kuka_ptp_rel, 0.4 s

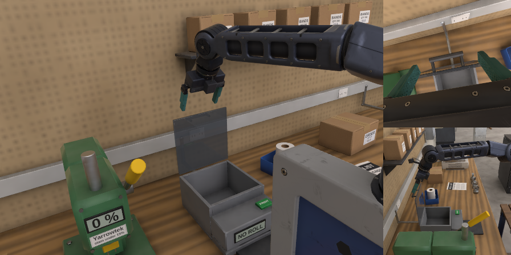R joints -88 49 31 44 -33 65 22, -16 935 1238, 0 48 -88, 100 0 0, 110. Camera -429 153 1508, 40 84 -37, 88 -46 -8

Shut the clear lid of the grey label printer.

PTP_REL {A1 0.03, A2 0.11, A3 0.18, A4 -0.18, A5 0.10, A6 0.19, A7 -0.56}
